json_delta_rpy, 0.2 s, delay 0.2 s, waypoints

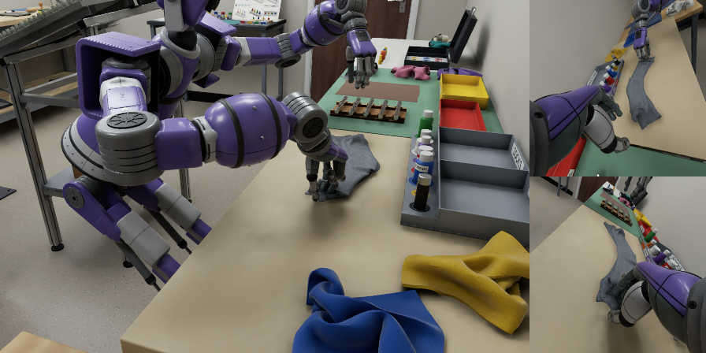R 511 -148 18, 0 0 -100, 35 94 0, 28, tips 15 25 124, 23 68 125, 6 68 125, -10 40 66. L 505 278 152, 0 0 -100, -57 82 0, 42, tips 15 -18 124, 24 -75 125, 6 -76 125, -10 -40 66. Base. Camera 665 -950 455, -30 84 -45, 94 33 0

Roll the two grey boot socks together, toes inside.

{"right": {"position": {"x": 0.0, "y": 0.0, "z": -3.5}, "rotation": {"roll": 0.1, "pitch": -0.1, "yaw": 0.9}, "thumb": {"thumb_x": 0.1, "thumb_y": -0.3, "thumb_z": 0.1}, "index": {"index_x": 0.0, "index_y": 0.2, "index_z": 0.0}, "middle": {"middle_x": 0.0, "middle_y": 0.2, "middle_z": 0.1}, "ring": {"ring_x": 0.0, "ring_y": 0.0, "ring_z": 0.1}}, "left": {"rotation": {"roll": 0.2, "pitch": 0.1, "yaw": -0.3}, "thumb": {"thumb_x": -0.2, "thumb_y": 0.7, "thumb_z": 0.1}, "middle": {"middle_x": 0.0, "middle_y": 0.1, "middle_z": 0.0}, "ring": {"ring_x": 0.0, "ring_y": -0.3, "ring_z": -0.4}}, "base": {"forward": -0.4, "left": 0.1, "turn_left": 0.0}}
